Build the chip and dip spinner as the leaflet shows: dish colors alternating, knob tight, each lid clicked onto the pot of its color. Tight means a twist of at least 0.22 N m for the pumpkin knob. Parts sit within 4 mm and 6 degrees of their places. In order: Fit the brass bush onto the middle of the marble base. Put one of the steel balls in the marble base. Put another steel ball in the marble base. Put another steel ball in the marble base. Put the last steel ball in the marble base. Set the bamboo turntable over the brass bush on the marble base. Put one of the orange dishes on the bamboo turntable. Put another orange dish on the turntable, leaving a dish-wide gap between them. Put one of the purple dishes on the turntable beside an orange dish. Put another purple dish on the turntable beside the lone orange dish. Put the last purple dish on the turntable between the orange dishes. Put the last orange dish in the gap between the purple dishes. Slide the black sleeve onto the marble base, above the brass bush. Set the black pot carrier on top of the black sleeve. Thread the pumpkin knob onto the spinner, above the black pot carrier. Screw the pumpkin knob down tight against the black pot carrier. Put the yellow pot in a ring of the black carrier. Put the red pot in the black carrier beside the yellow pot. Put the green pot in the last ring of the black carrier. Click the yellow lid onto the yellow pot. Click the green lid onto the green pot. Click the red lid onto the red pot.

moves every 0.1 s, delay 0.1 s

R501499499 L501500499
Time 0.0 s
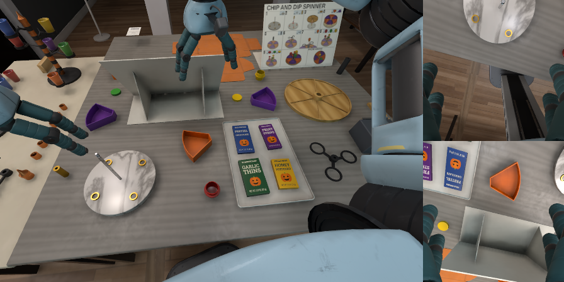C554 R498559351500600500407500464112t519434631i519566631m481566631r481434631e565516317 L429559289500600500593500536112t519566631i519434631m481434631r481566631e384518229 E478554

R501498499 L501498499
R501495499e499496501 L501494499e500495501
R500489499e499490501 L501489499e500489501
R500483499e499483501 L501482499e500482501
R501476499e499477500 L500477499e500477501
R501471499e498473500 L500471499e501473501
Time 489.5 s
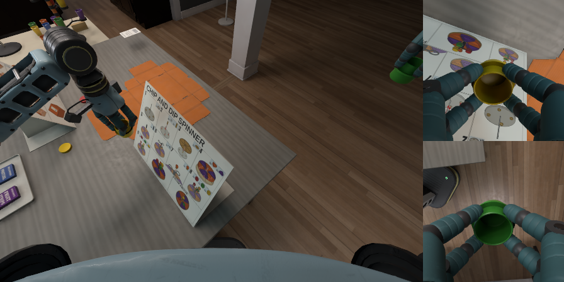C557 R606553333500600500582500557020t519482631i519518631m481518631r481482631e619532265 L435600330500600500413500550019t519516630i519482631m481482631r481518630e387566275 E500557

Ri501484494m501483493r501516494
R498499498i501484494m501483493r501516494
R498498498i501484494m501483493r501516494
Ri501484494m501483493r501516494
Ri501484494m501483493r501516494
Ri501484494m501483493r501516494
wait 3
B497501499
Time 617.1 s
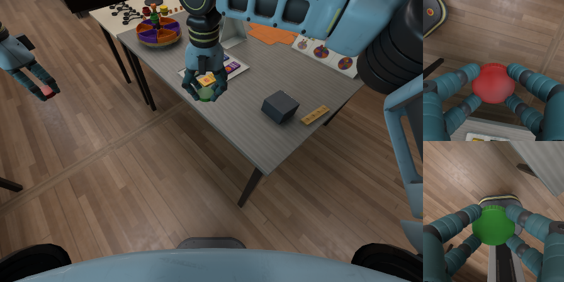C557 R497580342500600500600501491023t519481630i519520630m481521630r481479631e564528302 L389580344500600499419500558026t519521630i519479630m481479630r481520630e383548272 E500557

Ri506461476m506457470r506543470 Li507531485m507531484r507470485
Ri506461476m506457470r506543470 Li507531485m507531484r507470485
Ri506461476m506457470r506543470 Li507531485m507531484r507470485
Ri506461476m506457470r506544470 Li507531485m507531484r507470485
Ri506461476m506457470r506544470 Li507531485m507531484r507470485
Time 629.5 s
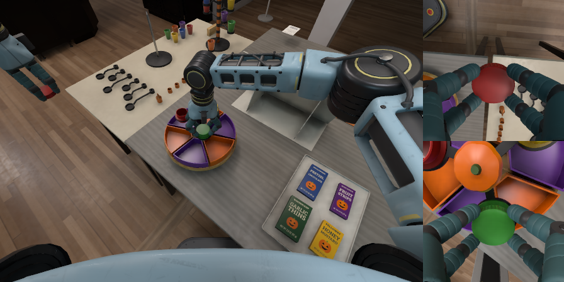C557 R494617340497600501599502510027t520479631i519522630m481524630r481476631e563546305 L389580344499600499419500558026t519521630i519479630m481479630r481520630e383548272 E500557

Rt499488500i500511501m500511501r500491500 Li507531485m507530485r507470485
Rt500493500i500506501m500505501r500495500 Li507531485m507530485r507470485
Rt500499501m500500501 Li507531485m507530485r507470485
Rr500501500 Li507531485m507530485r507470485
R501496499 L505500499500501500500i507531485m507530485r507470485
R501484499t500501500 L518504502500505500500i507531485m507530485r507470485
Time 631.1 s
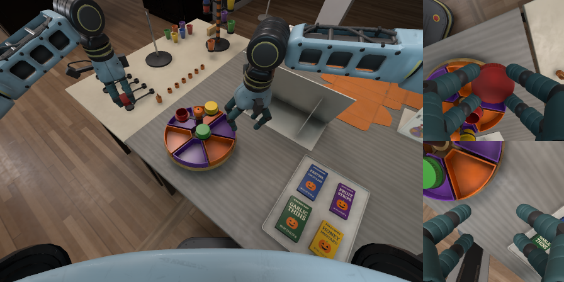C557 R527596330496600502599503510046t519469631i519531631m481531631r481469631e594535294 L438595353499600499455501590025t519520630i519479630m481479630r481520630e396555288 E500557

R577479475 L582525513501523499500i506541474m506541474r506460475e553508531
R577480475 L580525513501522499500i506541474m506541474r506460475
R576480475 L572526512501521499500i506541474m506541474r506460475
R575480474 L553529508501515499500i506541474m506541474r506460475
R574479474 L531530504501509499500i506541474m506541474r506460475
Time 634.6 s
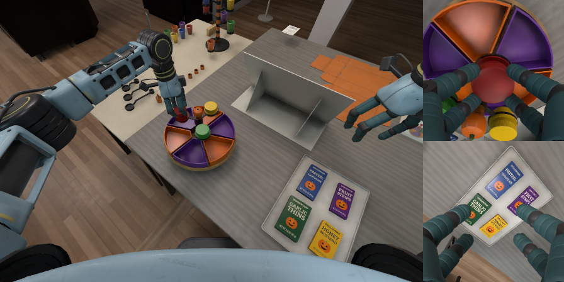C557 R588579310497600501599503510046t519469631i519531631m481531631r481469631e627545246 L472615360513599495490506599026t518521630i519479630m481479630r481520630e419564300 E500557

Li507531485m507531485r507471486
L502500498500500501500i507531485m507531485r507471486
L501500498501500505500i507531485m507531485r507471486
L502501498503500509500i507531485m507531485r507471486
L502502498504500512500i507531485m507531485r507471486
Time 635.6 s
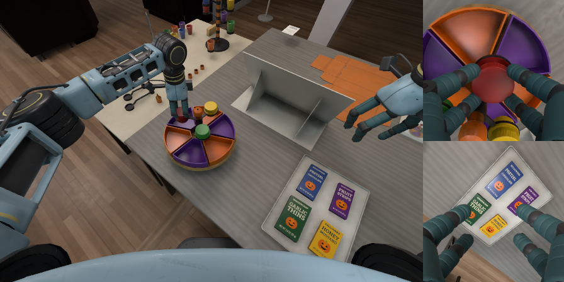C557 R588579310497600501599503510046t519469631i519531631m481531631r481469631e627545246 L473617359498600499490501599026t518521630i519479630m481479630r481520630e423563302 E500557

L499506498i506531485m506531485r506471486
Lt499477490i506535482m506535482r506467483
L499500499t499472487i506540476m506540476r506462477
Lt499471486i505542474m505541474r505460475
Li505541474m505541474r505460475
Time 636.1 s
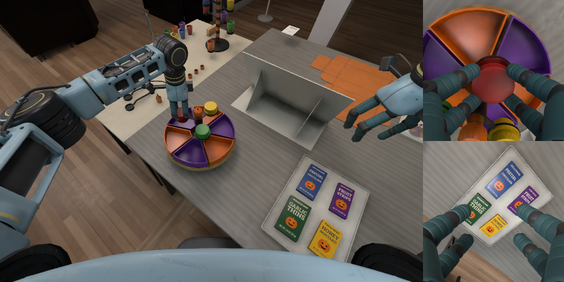C557 R588579310497600501599503510046t519469631i519531631m481531631r481469631e627545246 L473618360498600499490500599025t519520630i519479630m481479630r481520630e424563302 E500557

Li505541474m505541474r505460475
Li505541474m505541474r505460475
Li505541474m505541474r505460475
Lt499477490i503535481m503535481r502466482
Lt499491497i502515495m502515495r502486495
Lt500501500i500499500m500499500r500501500
Lt500503500i500497500m500497500r500503500
Lt500504500i500496500m500496500r500504500
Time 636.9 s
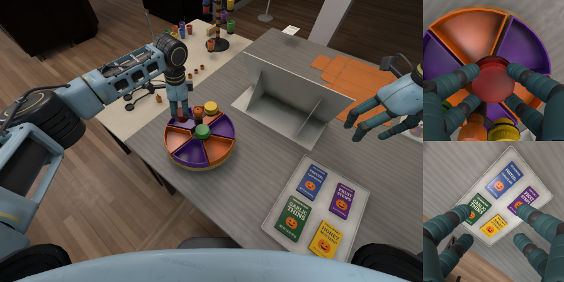C557 R588579310497600501599503510046t519469631i519531631m481531631r481469631e627545246 L473617359498600499490501599027t520521630i519478630m481478630r481521630e424563302 E500557

Lt499509500i500492500m500492500r500508500
Lt499510501i500491501m500491501r500510501
Lt499507501i500493501m500494501
L499498498t500502501i500498501r500504501
L499488498
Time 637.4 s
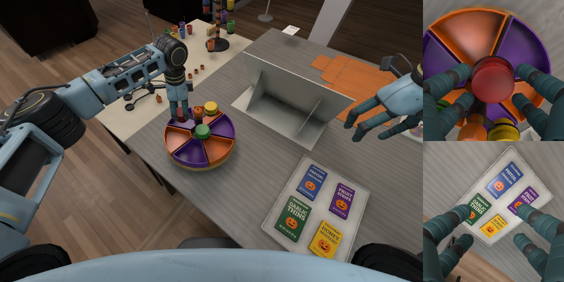C557 R588579310497600501599503510046t519469631i519531631m481531631r481469631e627545246 L473617359498600499490501599047t519532631i519468631m481469631r481530631e424563302 E500557

L498475498t500499500m500501500
L490462493500496498500i500501500m500501500r500499500
L480456486501491497500
L464458477501484495500
L451463468501477493500
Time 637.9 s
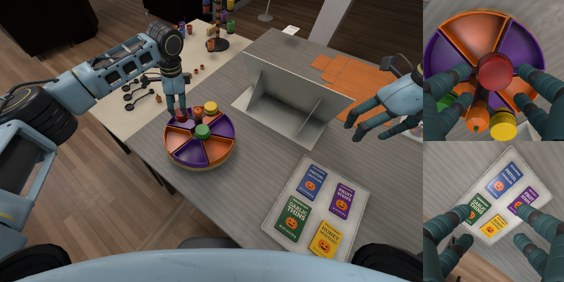C557 R588579310497600501599503510046t519469631i519531631m481531631r481469631e627545245 L471608358499600500487500599046t519531631i519469631m481469631r481531631e420560301 E500557

L442468462502473492500
L438470459502471492500
L437470457503471493500e437491449
L438471457503471493500e442488443
L438471457503471493500e446484436
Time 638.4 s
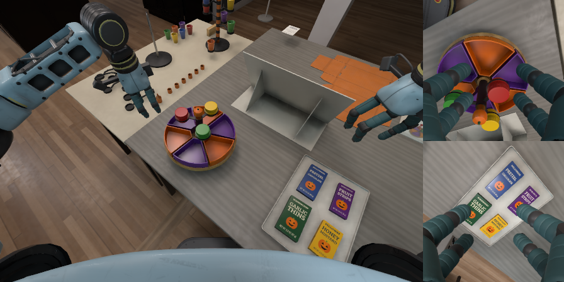C557 R588579310497600501599503510046t519469631i519531631m481531631r481469631e627545246 L451594345509599506454499589046t519531631i519469631m481469631r481531631e396559287 E500557

L439471457504471493500
L441472459504471494500
L445474461504473495500
L453478467504477496500
L463482473503482497500
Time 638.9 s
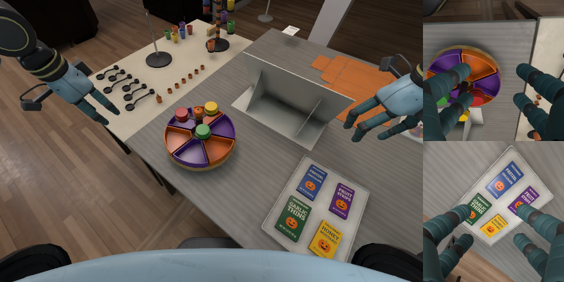C557 R589579310497600501599503510046t519469631i519531631m481531631r481469631e627545246 L428583329513598517423499564046t519531631i519469631m481469631r481531631e377552261 E500557

L476488483502488498500
hold
L495498496
hold
hold
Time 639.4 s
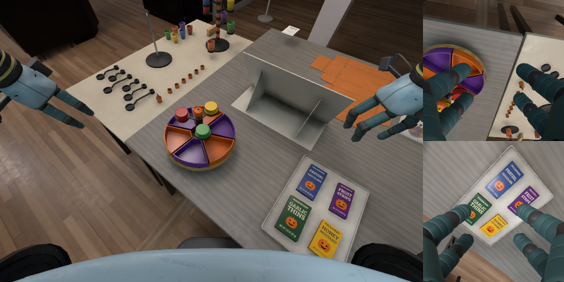C557 R588579311497600501599503510046t519469631i519531631m481531631r481469631e627545246 L418579323513597523414500550046t519531631i519469631m481469631r481531631e373547247 E500557

hold
hold
hold
hold
hold
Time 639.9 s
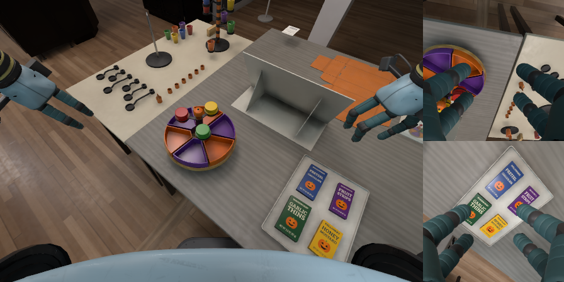C557 R588579310497600501599503510046t519469631i519531631m481531631r481469631e627545246 L418579323513597522414500550046t519531631i519469631m481469631r481531631e373547247 E500557

hold
hold
hold
hold
hold
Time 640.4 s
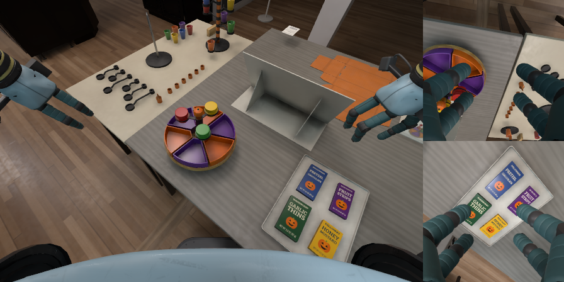C557 R588579310497600501599503510046t519469631i519531631m481531631r481469631e627545246 L418579323513597522414500550046t519531631i519469631m481469631r481531631e373547247 E500557

done
